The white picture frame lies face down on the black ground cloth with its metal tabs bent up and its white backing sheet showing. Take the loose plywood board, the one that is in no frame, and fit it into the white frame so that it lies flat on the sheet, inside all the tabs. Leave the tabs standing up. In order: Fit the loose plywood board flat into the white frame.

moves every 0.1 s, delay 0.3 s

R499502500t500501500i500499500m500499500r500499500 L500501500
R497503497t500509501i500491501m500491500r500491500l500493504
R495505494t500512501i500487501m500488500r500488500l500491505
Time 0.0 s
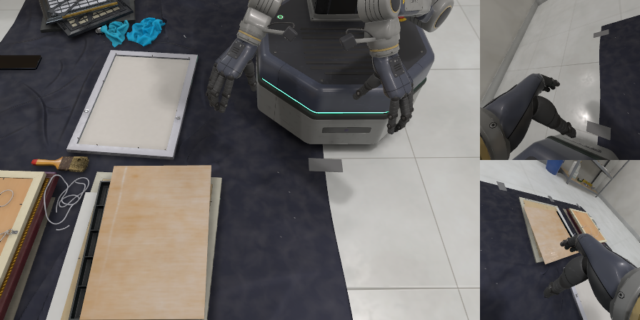C553 R499679433501599486428491431096t515488623i521606624m504606625r487607622l472604602e535628535 L578671412487599502443491582096t515512623i521394624m504394625r487393622l472396602e621650481

R490508487500499501500t500515501i500487501m500488500r500488500l501491504
R483512480499498502500t500513500i500488500m500488500r500488500l501490504
R477517473499497503500t500512500i500489500m500488500r500488500l500492502 L499502499
R471520466499497504500t500513500i500490500m500488500r500488500l500487501
R466523461499496504500t500512500i500489500m500488500r500488500l500488500
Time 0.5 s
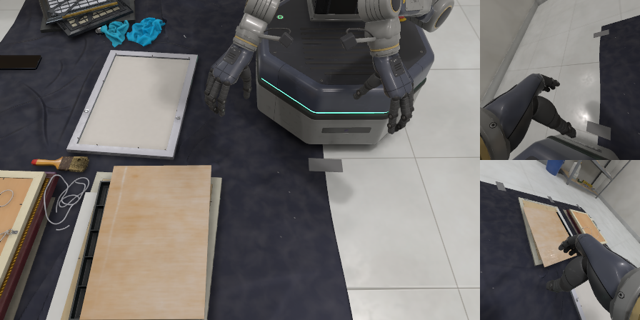C553 R495681429500599486429490430074t515503625i521591626m504593625r488593622l472594607e534631532 L578670412487599502443491582096t515512623i521394624m504394625r487393622l472396602e621650481

R464526459498496504500t500510500i500488500m500488500r500488500l500489500
R465529459498497504500t500509500i500487500m500488500r500488500l500488500
R465531460499497504500t500509500i500494500m500493500r500495500l500495500
R466534461499496504500t500503500i500495500m500495500r500495500l500495500
R467536462498496505500t500504500m500496500r500496500l500497500
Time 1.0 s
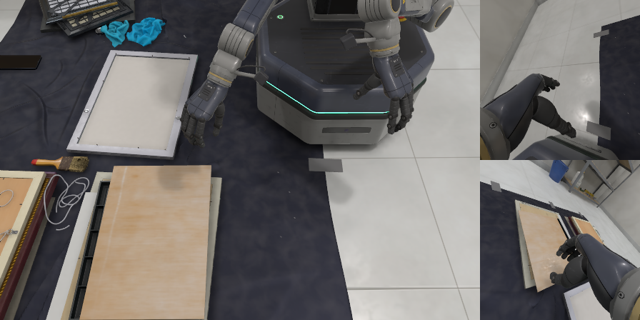C553 R478693409495598483435484426037t515521624i521572626m504573625r488573622l472576609e528644512 L578671412487599502443491582096t515512623i521394624m504394625r487393622l472396602e621650481

R468536464498497505500t500503499i500496499m500498499
R470536466499497504500t501511497i500493498m500497499l500498500
R473533470499497503500t500501500i500500499m500499500
R477527475499498503500i500502501
R483520482499499503500
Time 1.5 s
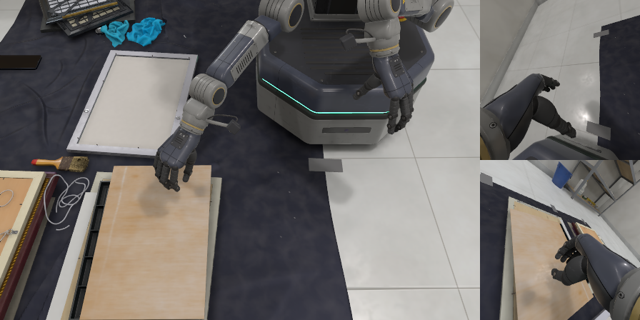C553 R461711388489597480441478422020t515529624i521564625m504565625r488565622l472568609e527650482 L578671411487599502443491582096t515512623i521394624m504394625r487393622l472396602e621650481

R488514489
R492510495500500501500
hold
hold
hold
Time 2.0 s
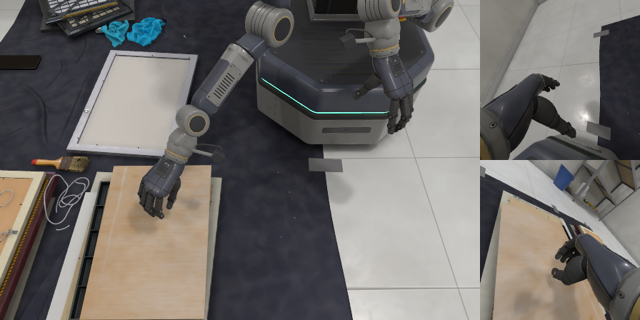C553 R451721377486597478445474421020t515529624i521564626m504564625r488565622l472567609e518647463 L578671411487599502443491582096t515512623i521394624m504394625r487393622l472396602e621650481

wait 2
R499505500
R498506500
hold
R499503500
hold
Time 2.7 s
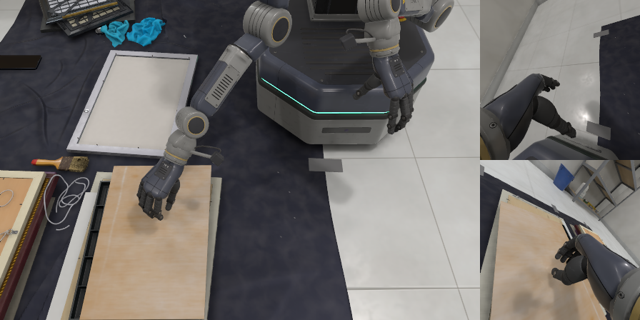C553 R451722377486597479445474421020t515529624i521564626m504564625r488565622l472567609e517647462 L578671412487599502443491582096t515512623i521394624m504394625r487393622l472396602e621650481

hold
R500506499
R500512499
R499515499
R498516499
R499515497
R499515498
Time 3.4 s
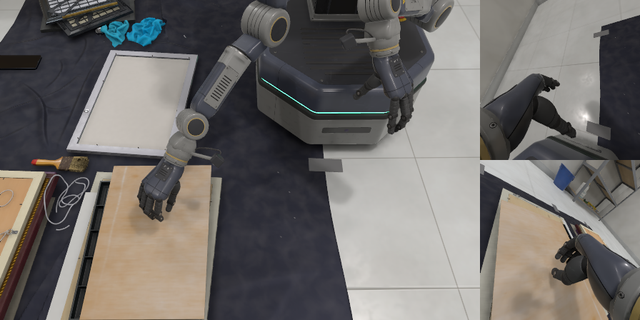C553 R451724377486597479445474421020t515529624i521564626m504564625r488565622l472567609e515647462 L578671412487599502443491582096t515512623i521394624m504394625r487393622l472396602e621650481

R500514498
R499514501
R498513503e478494504
R499514504e486496502
R503514505t498497501e497500502
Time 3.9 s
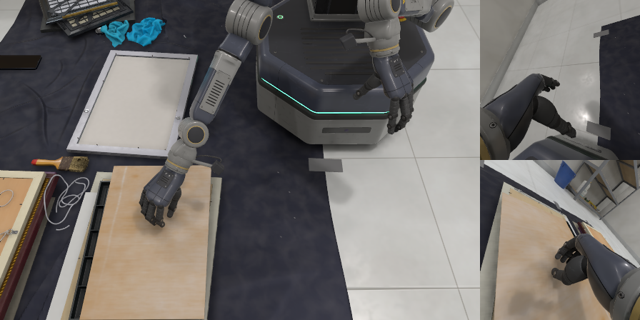C553 R451730376485597479444474421020t515529624i521564626m504564625r488565622l472567609e504645463 L578671412487599502443491582096t515512623i521394624m504394625r487393622l472396602e621650481

R505513506t497494502e505503505
R510512510t496492503e515508511
R514511515t495488503e525512516
R517510519t496484504
R517509521t497480504
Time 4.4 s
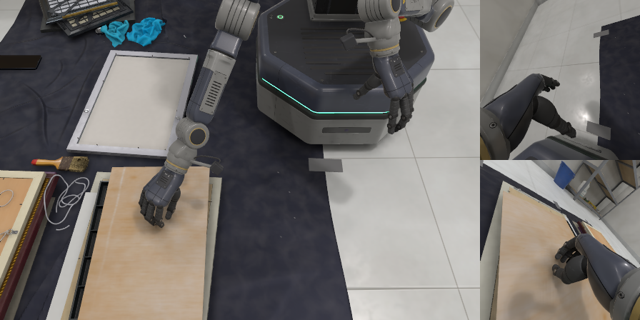C553 R450731377486596478444474421012t518537622i521564626m504564625r488565622l472567609e499644464 L578671412487599502443491582096t515512623i521394624m504394625r487393622l472396602e621650481

R517509522t497478504
R517510523t498477504
R518510524t498476504
R519511523t499475504
R518511523t499475504
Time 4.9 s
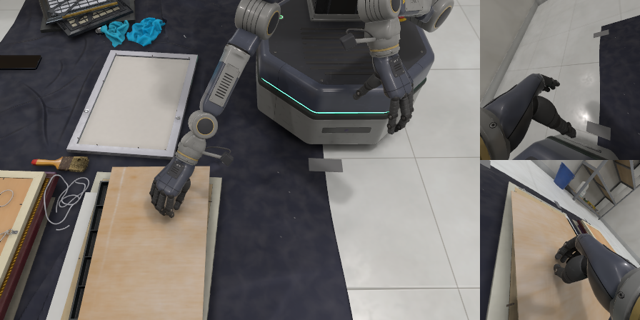C553 R457731385485596477444473421012t514538622i521564626m504564625r488565622l472567609e512649473 L578671412487599502443491582096t515512623i521394624m504394625r487393622l472396602e621650481

R518512523t499474503
R517512521t499474503
R515512517t499473503
R511513512t500473503
R508513508t500473502
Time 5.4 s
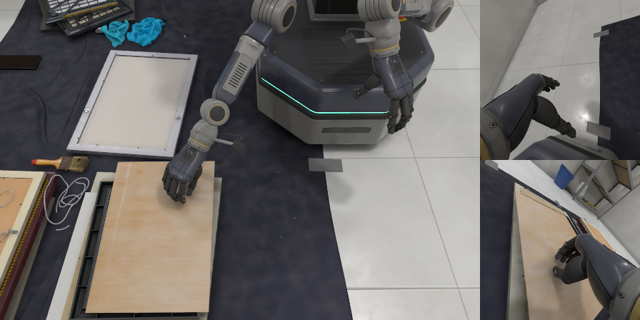C553 R464730395485596477444472422016t514534623i521564626m504564625r488565622l472567609e523650482 L578671412487599502443491582096t515512623i521394624m504394625r487393622l472396602e621650481

Rt499473502
hold
hold
hold
hold
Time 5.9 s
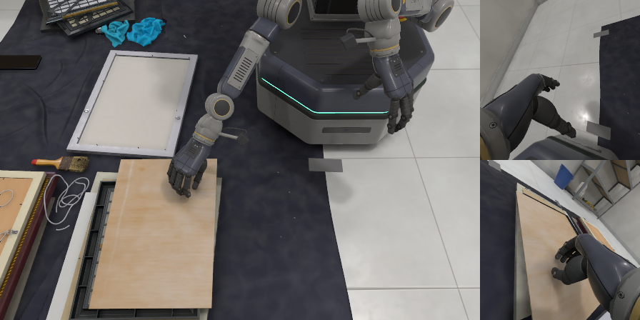C553 R466730398485596477444472422019t516530624i521564626m504564625r488565622l472567609e526650485 L578671412487599502443491582096t515512623i521394624m504394625r487393622l472396602e621650481

hold
hold
Rt497475501
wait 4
R508510504t497471501i500505500m500505500r500505500l500505500
R507507504t497460498i500513500m500514500r500513500l500513500
R505501502t498451494i500521499m500519500r500521500l499520500
R503498499503499499500t499449490i500523499m500523500r500518501l500521498
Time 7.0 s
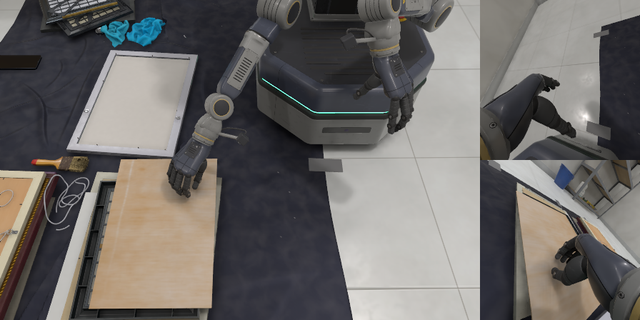C553 R466730399485596477444473422020t516529624i521565626m504565625r488565622l472567609e525650485 L578671412487599502443491582096t515512623i521394624m504394625r487393622l472396602e621650481

R497498493504499499500t500464490i500516500r500516500
R488495486503500500500t503495498r500509499l501506498
R485497483503500499500t501520507i500502500
R484499481503500498500t500525508
R484501480503500498500t500518504
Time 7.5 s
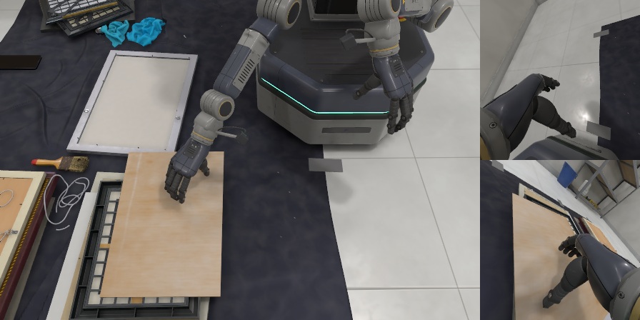C553 R465727396487597480445477420096t514473616i521593625m504592625r487591622l472594608e526651485 L578671412487599502443491582096t515512623i521394624m504394625r487393622l472396602e621650481

R484502480503500498500t500509501
R484503481503500498500
R485504481503500498500
R485505481503500498500
R486506481503500498500
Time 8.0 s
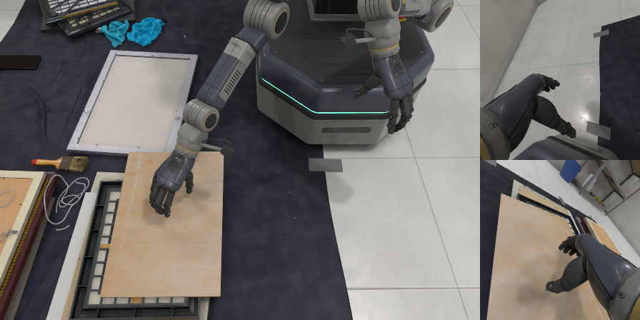C553 R457726386490599486444483419078t515500624i521593625m504593625r487594621l472595607e517650474 L578670412487599502443491582096t515512623i521394624m504394625r487393622l472396602e621650481

R489507486503500498500
R493509491
R496511495
R498512498
R499511500
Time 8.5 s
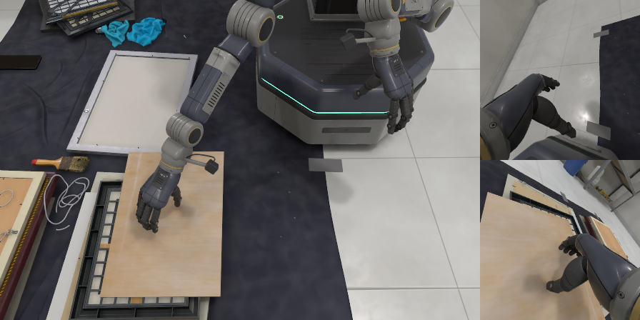C553 R451728377494599491444490418078t515500624i521593625m504593625r487594621l472595607e506645460 L578671411487599502443491582096t515512623i521394624m504394625r487393622l472396602e621650481

R500510502
R502511505
R505511508t500503501
R510511513t500503501
R513511518
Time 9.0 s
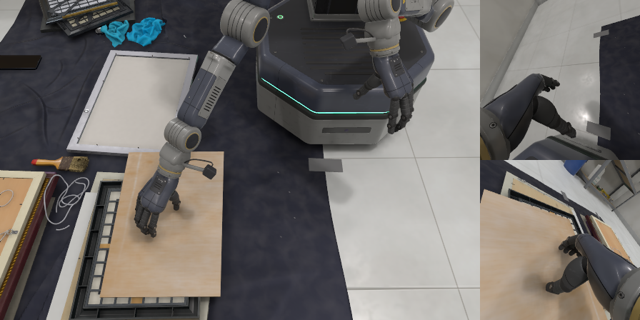C553 R450730376494599491443490418080t515498624i521593625m504593625r487594621l472595607e503642456 L578670412487599502443491582096t515512623i521394624m504394625r487393622l472396602e621650481

R516512521t500497500
R517512522t500493500
R517512522t500491499
R517512522t500489499
R517512522t500488499
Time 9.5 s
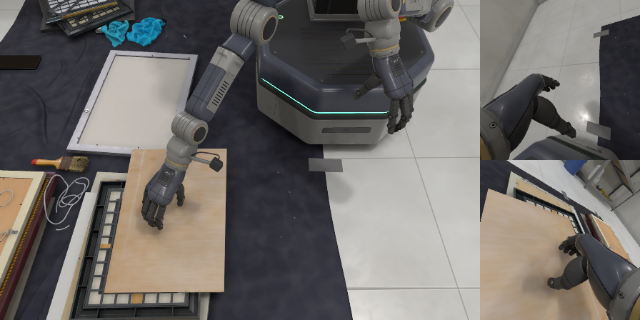C553 R454730381494599491443489418070t515508625i521593625m504593625r487594621l472595607e509646462 L578671412487599502443491582096t515512623i521394624m504394625r487393622l472396602e621650481

R516512521t500487499
R514512518t500487498
R511512514t500488498
hold
R504511507t501492499
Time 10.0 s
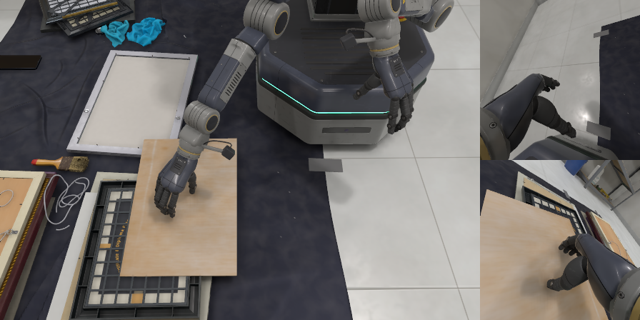C553 R461730390494599491443489418075t515503625i521593625m504593625r487594621l472595607e517649473 L578671412487599502443491582096t515512623i521394624m504394625r487393622l472396602e621650481

hold
Rt501494499
hold
R503510505t501496499
R503506505t501497499
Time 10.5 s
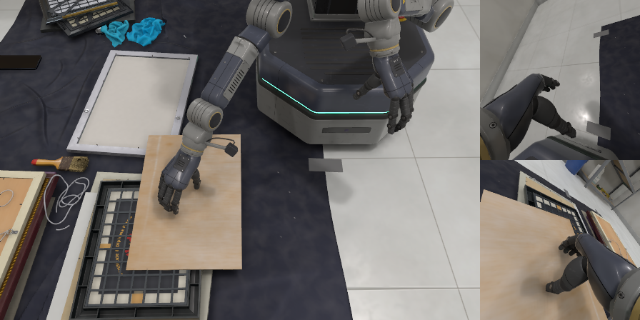C553 R462730392494599491443490418081t515497624i521593625m504593625r487594621l472595607e518650475 L578671412487599502443491582096t515512623i521394624m504394625r487393622l472396602e621650481

R503501505
R502491503t500498500
R500481500t500506501i500496500m500496500r500495500l500498501
R500478500t499516501i500488500m500488500r500488500l500491502
R501480501501498501500i500488500m500488500r500488500l500490502
R506485501502492505500t500512500i500488500m500488500r500488500l500488501
R512490501503485509500t500511500i500488500m500488500r500488500l500488500
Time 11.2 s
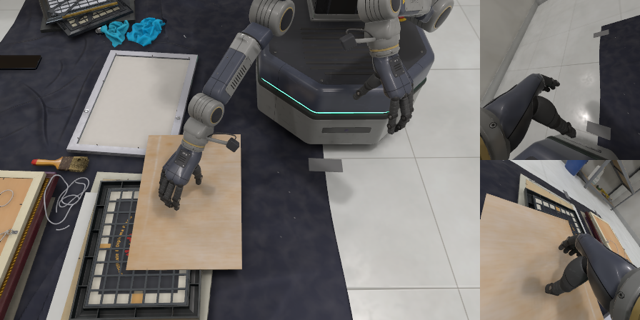C553 R463726393494599491444490418081t515496624i521592625m504592625r487593621l472594607e521650478 L578671412487599502443491582096t515512623i521394624m504394625r487393622l472396602e621650481

R517494502504480511500t500511500i500488500m500488500r500488500l500489500
R519497503505477513500t500510500i500489500m500489500r500489500l500489500
R520499504506476513500t500510500i500495500m500495500r500495500l500496500
R520499503508476513500t500502500r500496500l500496500
R520499503509476514500t501514497i500491498m500495499
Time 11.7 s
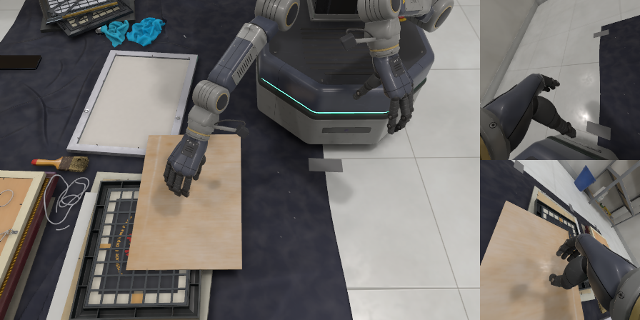C553 R468717394484598494463488408039t515517624i521572625m504572625r487572621l472575609e525651484 L578671412487599502443491582096t515512623i521394624m504394625r487393622l472396602e621650481

R520500504510476514500t500504500i500498500m500498500
R520500503511477513500t501511498i500495499m500497499
R520501503513478513500t500498501i500503501m500501500
R520501503514478513500
R520501504514479512500t499495501
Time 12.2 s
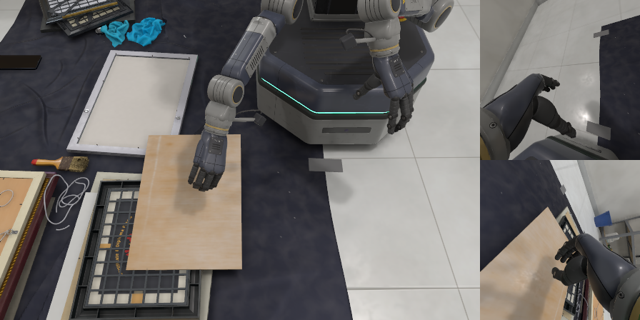C553 R479715396461592495510499400016t515531623i521561625m504564625r487565621l472568610e528650490 L578671412487599502443491582096t515512623i521394624m504394625r487393622l472396602e621650481

R519501504515480512500
R520501503517480513500
R520501502517481513500
R519502503518482512500
R519503504519483512500
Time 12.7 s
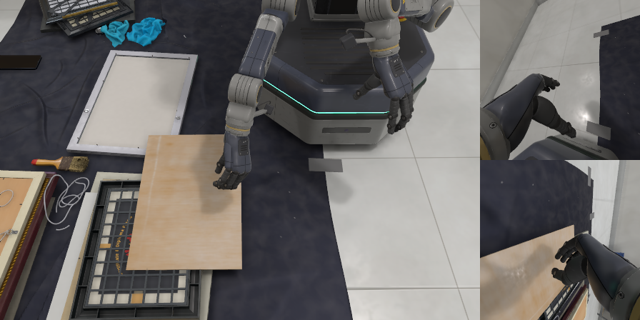C553 R489714398440580498545531416020t515529624i521564626m504564625r487565621l472568610e527650491 L578671412487599502443491582096t515512623i521394624m504394625r487393622l472396602e621650481

R520503503520484512500
R520503503521485512500
R519504503521486512500
R519504503522487512500
R519505503521488511500
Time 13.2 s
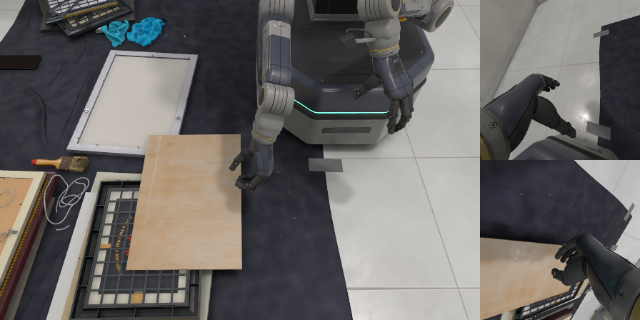C553 R500713400423564499556567452020t515529624i521564626m504564625r487565621l472568610e523650485 L578671412487599502443491582096t515512623i521394624m504394625r487393622l472396602e621650481

R515510502516491508500
R509516502510495505500
R505520501505498502500
R503522500
R502523500
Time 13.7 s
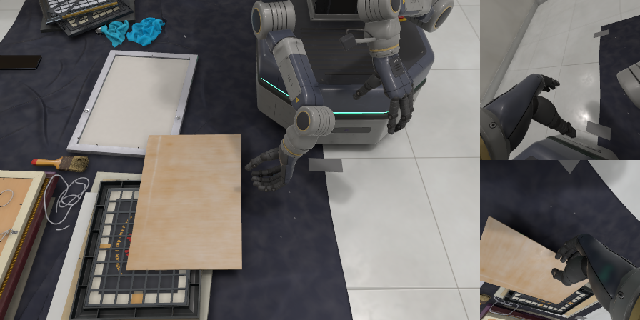C553 R509715401411545500545589495020t515529624i521564626m504564625r487565621l472568610e521649469 L578671412487599502443491582096t515512623i521394624m504394625r487393622l472396602e621650481

R501524500
R498523500
R496522499
R494519500
R492515500
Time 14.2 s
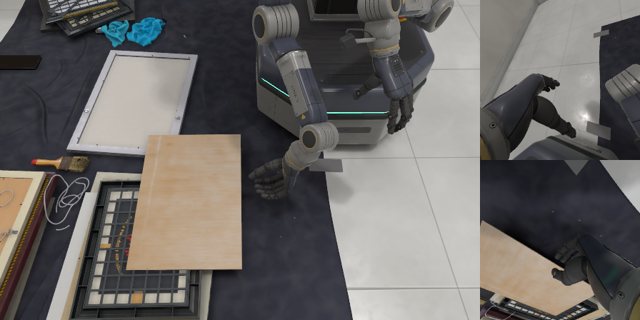C553 R511726402410543501543590500020t515529624i521564626m504564625r487565621l472568610e521648462 L578671412487599502443491582096t515512623i521394624m504394625r487393622l472396602e621650481

R492510500
R494505500
R497503500
hold
hold
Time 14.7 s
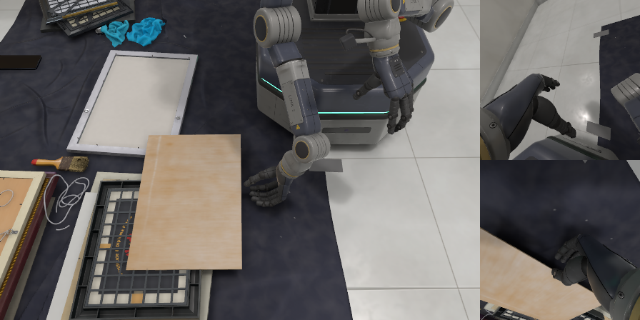C553 R507734402410544501544590499020t515529624i521564626m504564625r487565621l472568610e522646458 L578671412487599502443491582096t515512623i521394624m504394625r487393622l472396602e621650481

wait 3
R500501499
hold
R501501499
hold
hold
R497502500
R494502499
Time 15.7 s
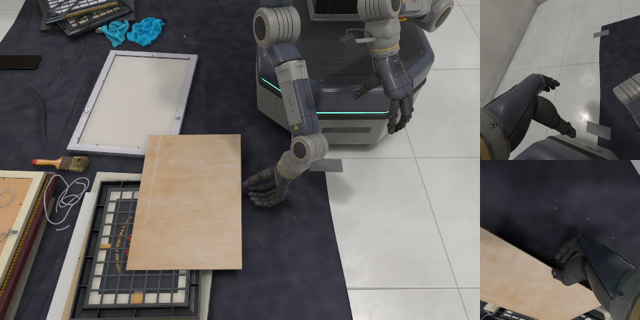C553 R507734402410544501544590499020t515529624i521564626m504564625r487565621l472568610e522646458 L578671412487599502443491582096t515512623i521394624m504394625r487393622l472396602e621650481

R491502499
R487502499
R485502499
R485502498
R485502498
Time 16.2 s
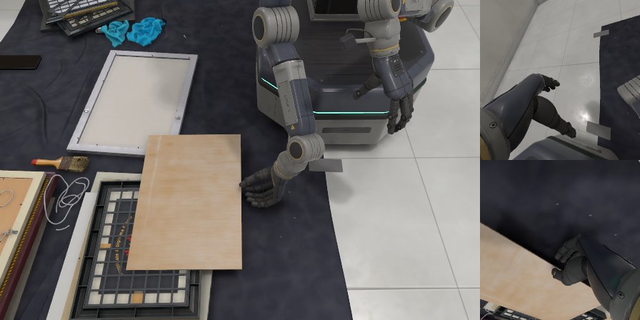C553 R504734401410544501544590499020t515529624i521564626m504564625r487565621l472568610e521646459 L578671412487599502443491582096t515512623i521394624m504394625r487393622l472396602e621650481

R486502498t500504500i500495500m500497500r500496500l500495500
R490502499t500505500i500494500m500496500r500495500l500494500
R493502499i500494499m500496500r500495500l501494500
Rt500504500i500494499m500496500r500495500l501499500
R499501499t500504500i500495500m500496500r500495500
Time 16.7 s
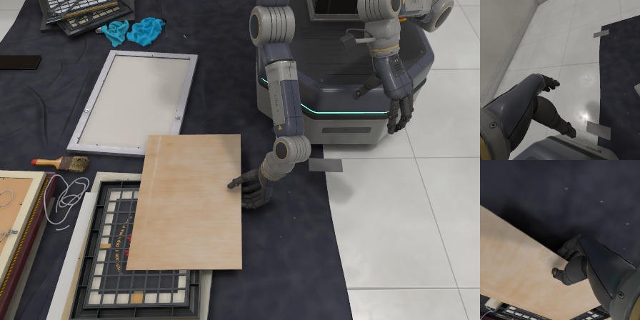C553 R496734401410544501544590499017t515531624i521562626m504563625r487563622l472565610e519646459 L578671412487599502443491582096t515512623i521394624m504394625r487393622l472396602e621650481

Rm500496500r500495500
Rt500504500i500501500m500495500r500499500
Rt500504500m500495500
Rt500504500m500495500
R500500500t500503499i500497499m500499499r500498499l500499499
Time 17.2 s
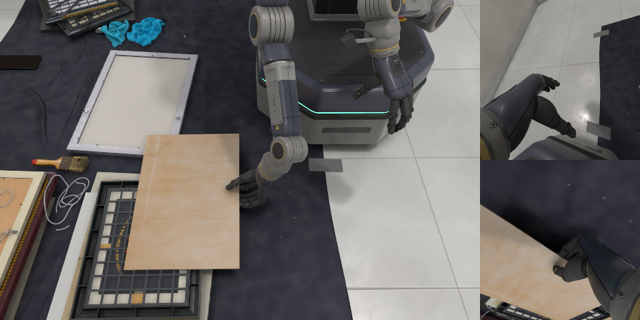C553 R494734400410544501544590499004t515537624i521555626m504556625r487556622l473563610e518646459 L578671412487599502443491582096t515512623i521394624m504394625r487393622l472396602e621650481

R500498500t501511496i499492498m500497498r500497499l500498499
R499494500t502518492i499489496m500495496r501496498
R499490500501500501500t502519492i499490496m501494497
R499486500t502519492i499489496m501493497
R498482500500500501500
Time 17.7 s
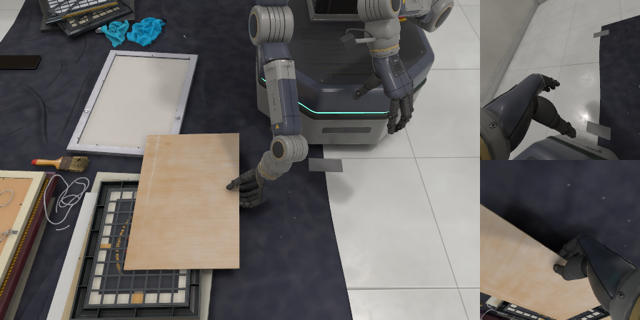C553 R494733400410544501544590499000t515540624i521554625m504555625r487556622l473562609e518647460 L578671412487599502443491582096t515512623i521394624m504394625r487393622l472396602e621650481

R496479500500500502500r500498499
R495476500500500503500
R493474500
R492473499500500502500
R490473499500500503500
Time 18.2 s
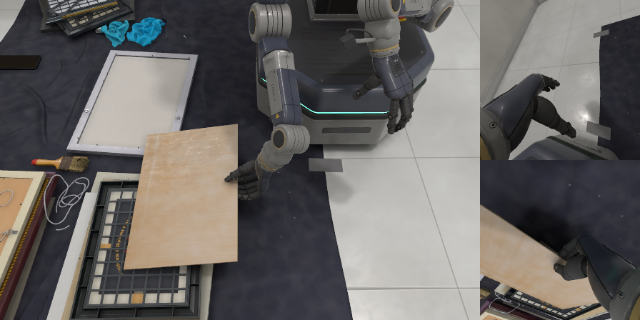C553 R493722400409541500541591500000t515541624i520553625m504554625r488555621l473561609e518648465 L578671412487599502443491582096t515512623i521394624m504394625r487393622l472396602e621650481

R489474499500500503500
R487474500
R487474500500500502500r500500501
R487474499500500503500
R488474499
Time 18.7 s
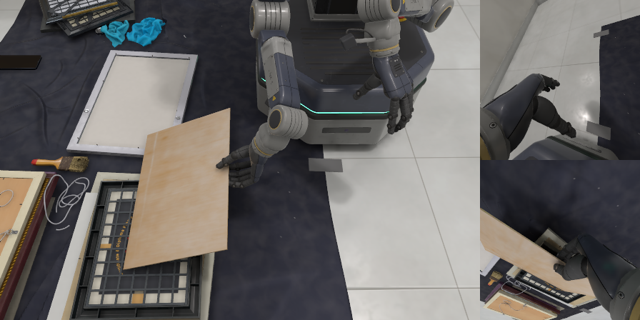C553 R488707400407538500538593500000t515540624i520553625m504553625r488555620l473561609e518649470 L578671412487599502443491582096t515512623i521394624m504394625r487393622l472396602e621650481

R490475500501501502500r500498499
R493477500
R496480499
R498483499500500501500
R499489499
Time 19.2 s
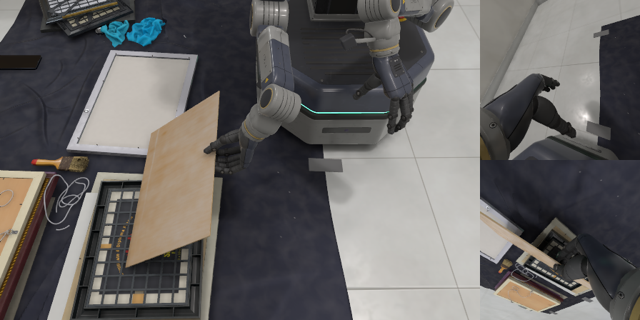C553 R482691401406535501535594500000t515540624i520553625m504554625r488554621l473561609e518649472 L578671412487599502443491582096t515512623i521394624m504394625r487393622l472396602e621650481

R499494500
R500498500
R500500500500500501500
hold
hold
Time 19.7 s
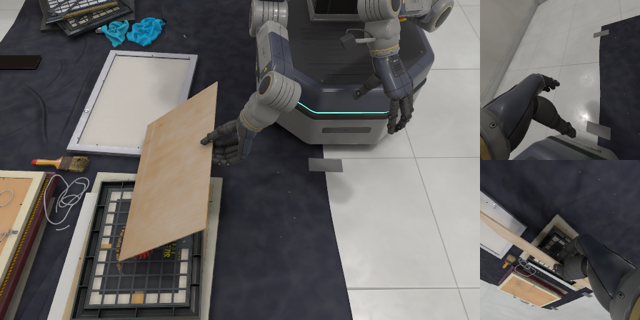C553 R481684401406535501535594500000t515540624i520553625m504553625r488553621l473561609e518649471 L578671412487599502443491582096t515512623i521394624m504394625r487393622l472396602e621650481

R498501503500500501500
R495500507
R492499511
R490498515
R487497521500501501500
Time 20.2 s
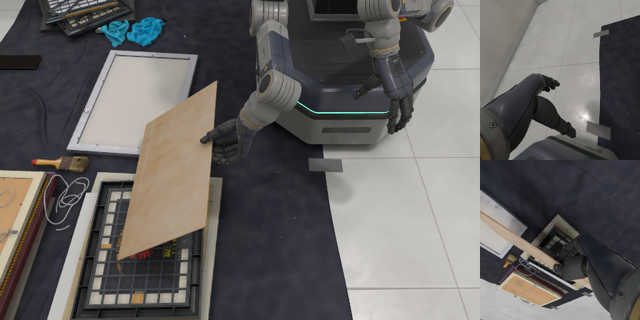C553 R480684402406534500534594500000t515540624i520553625m504554625r488553621l473561609e518649472 L578671412487599502443491582096t515512623i521394624m504394625r487393622l472396602e621650481

R483496527499501501500
R479496533
R477495537500501501500
R477495540500501501500
R476496542499501501500
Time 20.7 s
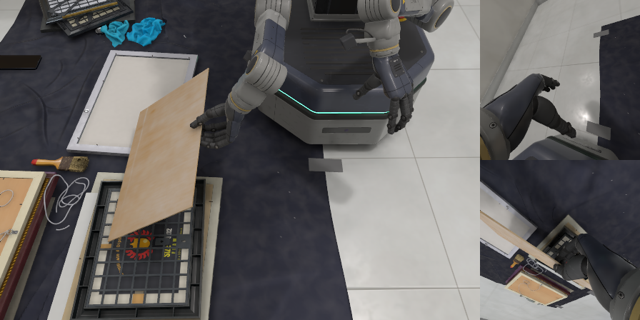C553 R473681413406534501534594499000t515540624i520553625m504554625r488553621l473561609e521650481 L578671412487599502443491582096t515512623i521394624m504394625r487393622l472396602e621650481

R476498543
R476499543500501501500
R477500544500502501500
R478501545499502501500
R479504545
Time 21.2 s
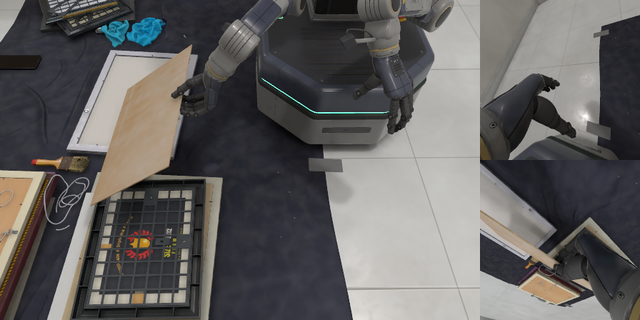C553 R460678436406534502534594497000t515540624i520553625m504554625r488553621l473561609e532649496 L578671412487599502443491582096t515512623i521394624m504394625r487393622l472396602e621650481

R479505545
R480506544499501500500e519493504
R481508544e517495500
R482509543499501501500
R484511542
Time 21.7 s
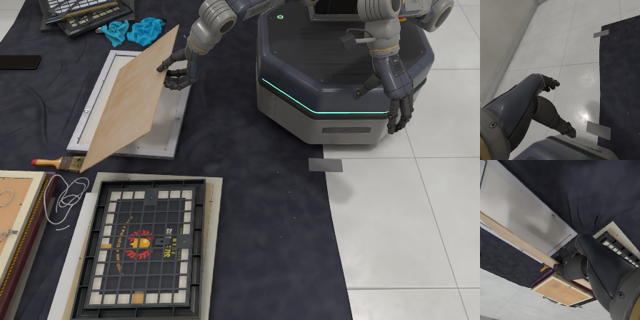C553 R448679461406534503534594495000t515540624i520553625m504554625r488553621l473561609e543645504 L578671412487599502443491582096t515512623i521394624m504394625r487393622l472396602e621650481

R485512540500501501500t501519492i500490496m500495497
R487512538500501501500
R489512534
R490513530499501500500e498499504
R491512524e497498509
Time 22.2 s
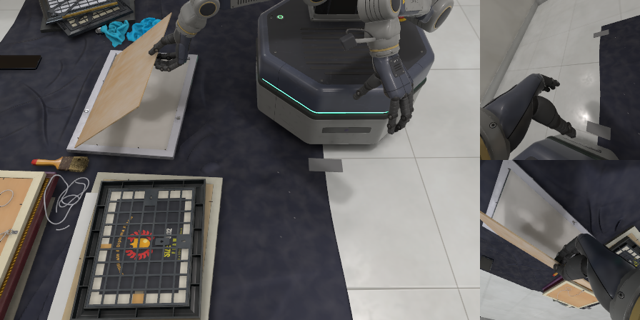C553 R439684484406534504534594493000t515540624i520553625m504554625r488553621l473561609e549644503 L578671412487599502443491582096t515512623i521394624m504394625r487393622l472396602e621650481

R493510519500501501500e498498508
R496508513e500498507
R498506508e500497507
R499505504e501497505
R498504502e501498503
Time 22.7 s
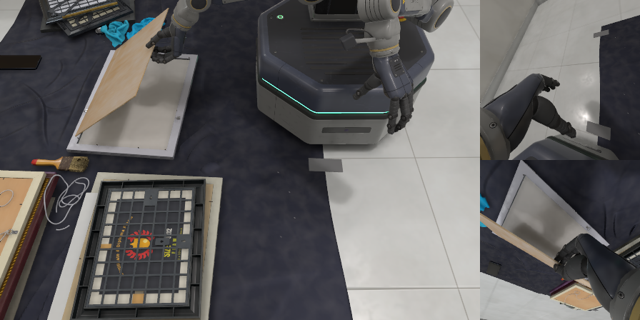C553 R435690498406534505533594491000t515540624i521553625m504554625r488553621l473561609e547644504 L578671412487599502443491582096t515512623i521394624m504394625r487393622l472396602e621650481

hold
hold
R500501500
hold
hold
R499505500
